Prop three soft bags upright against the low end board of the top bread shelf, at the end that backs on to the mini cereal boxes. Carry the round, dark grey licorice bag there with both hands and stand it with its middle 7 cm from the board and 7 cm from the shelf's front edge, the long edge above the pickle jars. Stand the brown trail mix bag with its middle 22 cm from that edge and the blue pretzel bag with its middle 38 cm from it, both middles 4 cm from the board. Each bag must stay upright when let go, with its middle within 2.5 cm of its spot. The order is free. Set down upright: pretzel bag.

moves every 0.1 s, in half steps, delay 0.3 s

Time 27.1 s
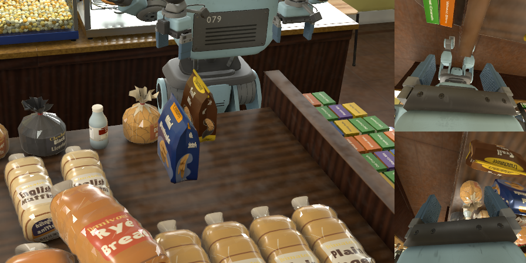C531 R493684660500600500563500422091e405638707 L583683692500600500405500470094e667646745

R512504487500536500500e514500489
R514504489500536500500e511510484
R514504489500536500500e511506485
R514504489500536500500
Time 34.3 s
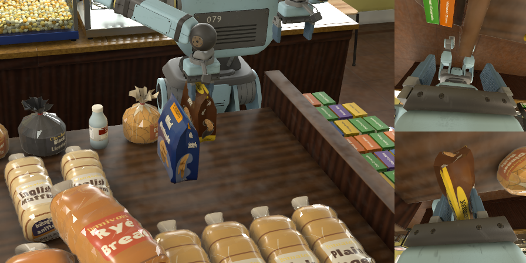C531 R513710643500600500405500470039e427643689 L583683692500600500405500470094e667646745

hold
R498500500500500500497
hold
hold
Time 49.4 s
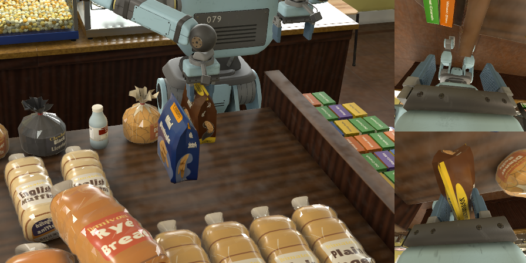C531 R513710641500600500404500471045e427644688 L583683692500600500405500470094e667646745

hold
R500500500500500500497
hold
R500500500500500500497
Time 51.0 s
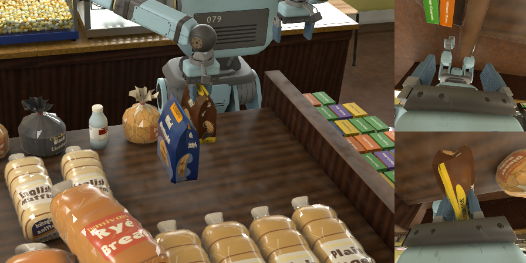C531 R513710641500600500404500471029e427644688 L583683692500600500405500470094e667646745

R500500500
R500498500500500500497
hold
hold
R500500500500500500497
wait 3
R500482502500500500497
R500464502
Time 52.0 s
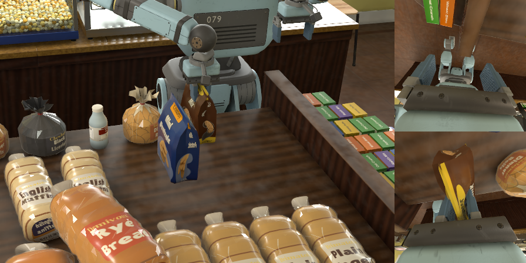C531 R513710641500600500404500471024e427644688 L583683692500600500405500470094e667646745

R500458500e500480510
R500458500e500480510
R500474502e499490506
Re498496502
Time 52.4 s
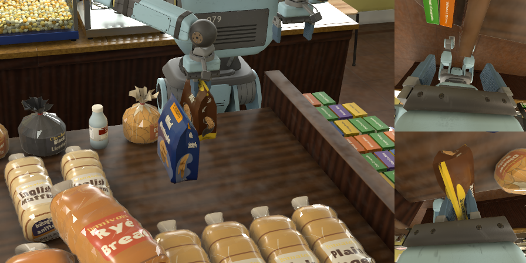C531 R513705641500600500404500471023e427643689 L583683692500600500405500470094e667646745

hold
hold
R500498500
hold
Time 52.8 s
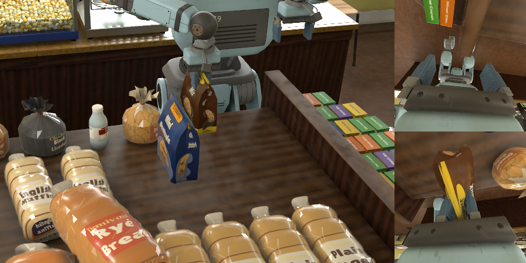C531 R513701641500600500404500471023e427641690 L583682692500600500405500470094e667646745

hold
hold
R519498494
R544498485
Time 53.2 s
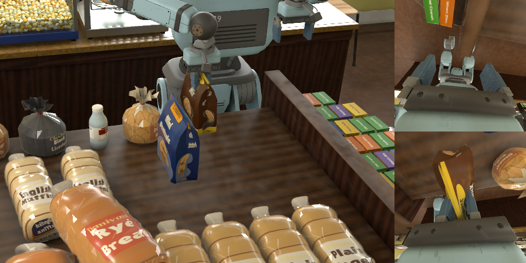C531 R513701641500600500404500471023e427641690 L583683692500600500405500470094e667646745

R571498476500500500497
R590500470
R598500468
R598500468498498500500e602502477
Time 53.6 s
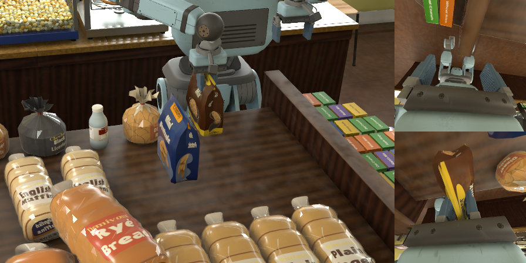C531 R519701638500600500404500471023e432640688 L583682692500600500405500470094e667646745

R598498468498498498500
R600496470
R601500475
R603502483
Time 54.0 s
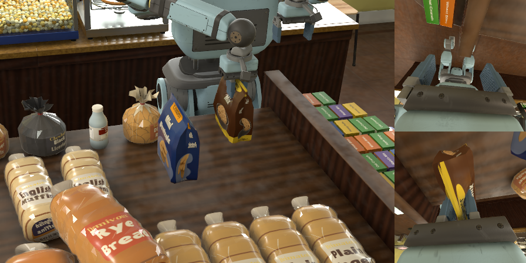C531 R541702631499600500405499470021e453641682 L583683692500600500405500470094e667646745

R602504498
R596508511
R577518517
R552530516
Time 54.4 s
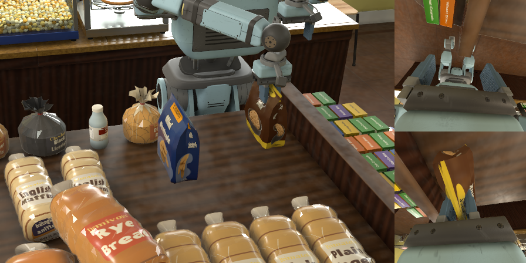C531 R564702626500600500405500470021e476646679 L583683692500600500405500470094e667646745

R526532509e525512501
R509526502e510506500
R500512502500498500497
hold
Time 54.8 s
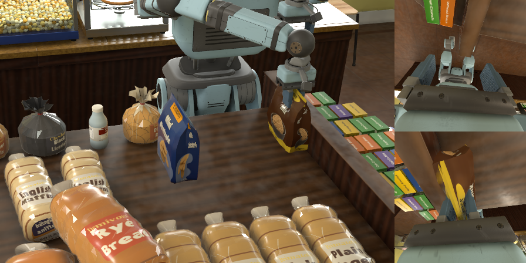C531 R579707630500600500405500470021e492651680 L583683692500600500405500470094e667646745

R500498500
hold
hold
hold
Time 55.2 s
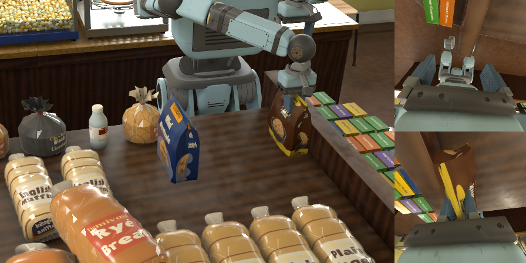C531 R579710630500600500405500469020e493652680 L583683692500600500405500470094e667646745

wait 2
R500500500500500500540
R500500500500500500540
R500500500500500500540
R500498502500500500540
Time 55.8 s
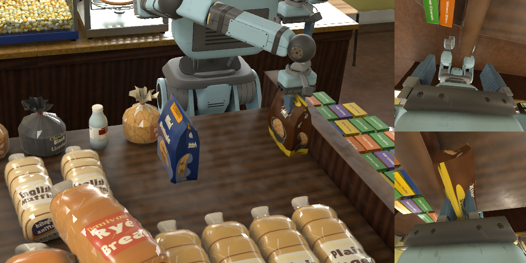C531 R579710630500600500405500469020e493652680 L583683692500600500405500470094e667646745

R500500502500500500528
hold
hold
hold
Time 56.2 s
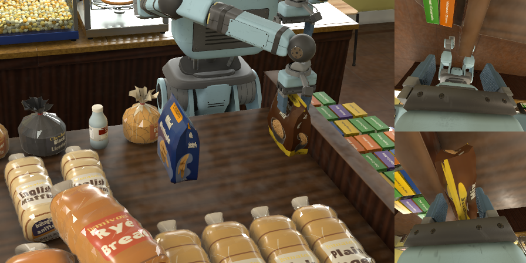C531 R579710630500600500405500470062e493652680 L583683692500600500405500470094e667646745

hold
hold
hold
hold
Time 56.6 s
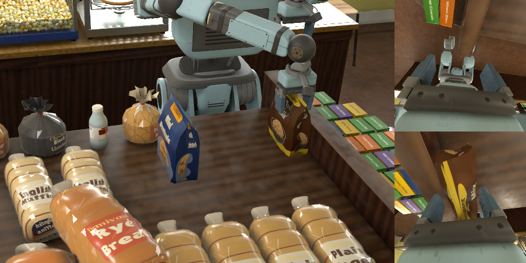C531 R579710630500600500405500470073e493652680 L583683692500600500405500470094e667646745

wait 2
R500480500
R500456500500500500503
R500430500
R496414499
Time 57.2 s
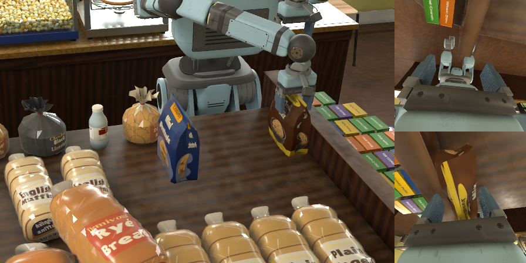C531 R579710630500600500405500470073e493652680 L583683692500600500405500470094e667646745

R480410490496500499500
R459422480491500498500
R436448466487500495500
R418474457482502493500e420470500
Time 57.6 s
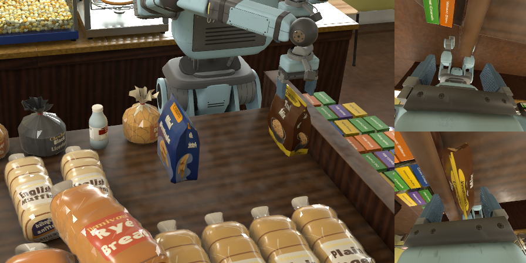C531 R579696630500600500405500470076e493646682 L583683692500600500405500470094e667646745

R409488453480502494503e413476501
R409492453480500494500e413484501
R411496455482500493500
R411496455480500494500
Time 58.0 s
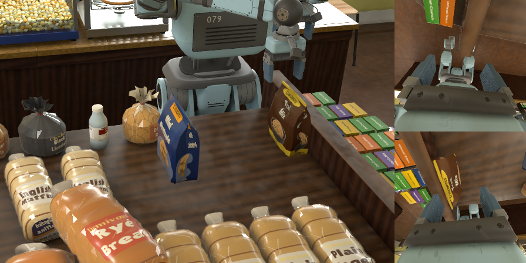C531 R566684623503599490405500470076e481639683 L583683692500600500405500470094e667646745

R411496455481500496500
R411494453481502496500
R411494453480502494500
R411494455480500494503e427502515
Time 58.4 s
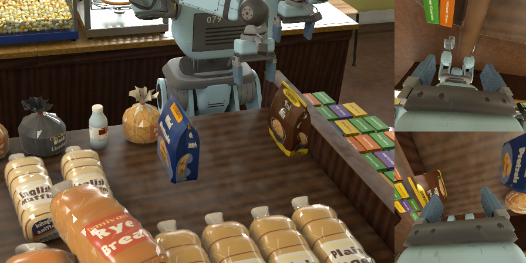C531 R546683613508596475405500470079e461637683 L583683692500600500405500470094e667646745

R411494455480500494500
R411492455480502494500
R414494456481502496500
R418496457483500495500
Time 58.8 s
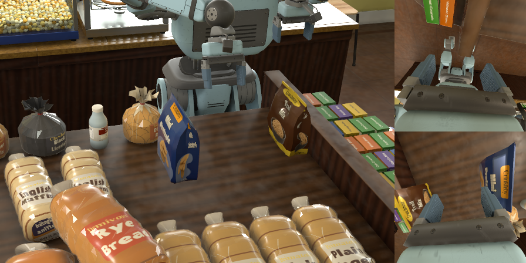C531 R526681602512591461404500471082e444637686 L583683692500600500405500470094e667646745

R434496466485500495500
R452496477489500498503e471506510
R477498488496500499500e489498506
Re496498503
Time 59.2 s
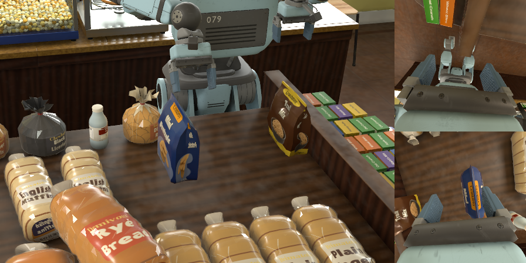C531 R507680592516584448404500471082e430641689 L583683692500600500405500470094e667646745

hold
hold
hold
hold
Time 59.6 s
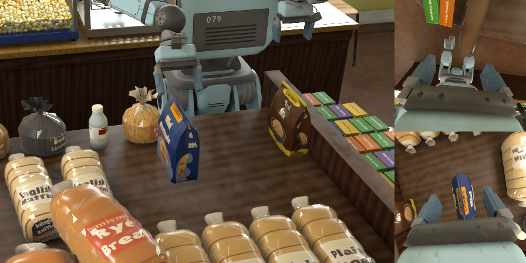C531 R500679589517581444404500471085e426642690 L583682692500600500405500470094e667646745

R500498500
hold
hold
R500516500
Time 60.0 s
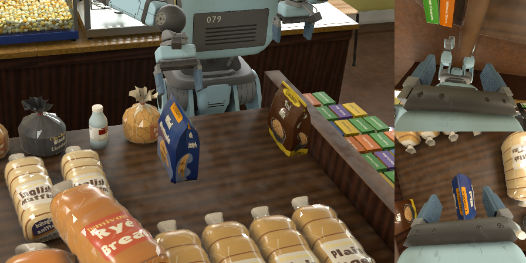C531 R500679589517581444404500471085e426642690 L583683692500600500405500470094e667646745

R500534500
R500554500
R500568500
R500566498e492532489
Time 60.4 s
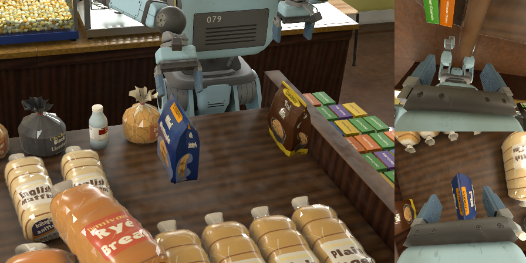C531 R500682589517581444404500471085e426642690 L583682692500600500405500470094e667646745

R500556500500500500497e489538488
R500542500e492528491
R500528500
R500516502500500500497
